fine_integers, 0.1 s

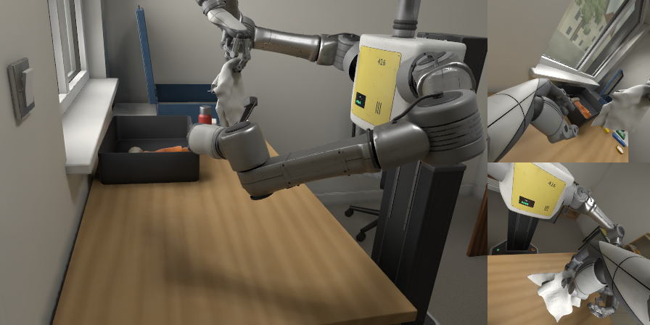R 552 -15 402, 4 -4 -100, -72 69 -5, 1, tips 18 46 132, 24 64 136, 8 62 134, -11 47 60. L 629 165 261, -40 -85 -34, -90 43 0, 29, tips 15 -28 135, 26 -73 135, 7 -73 135, -11 -43 71. Base. Camera 791 1065 551, -24 -90 -36, -97 23 5
55204,-1483,40225,-12319,28652,-764,81,1795,4580,13199,2429,6409,13569,756,6155,13434,-1086,4656,5998,62877,16508,26083,10680,-16880,7482,2875,1486,-2831,13460,2593,-7326,13536,680,-7326,13542,-1078,-4334,7117,0,0,0

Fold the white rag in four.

55170,-1456,40236,-12321,28650,-766,0,1992,6662,12200,2298,4974,13020,623,4993,12847,-1088,4659,5991,62879,16507,26083,10681,-16880,7483,2876,1500,-2817,13460,2590,-7331,13534,678,-7332,13539,-1081,-4338,7073,1,-4,0
